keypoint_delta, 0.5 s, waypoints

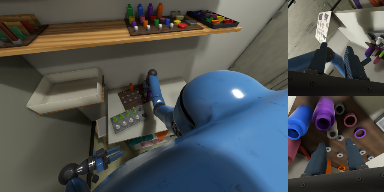R 14 724 631, -25 97 5, -21 0 -98, 39. L -139 617 84, 83 36 43, -56 50 66, 36. Base. Head -38 52. Camera 1638, 0 79 61, 100 0 0

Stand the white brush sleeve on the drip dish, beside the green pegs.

R501555505499499500501500500 L500500500
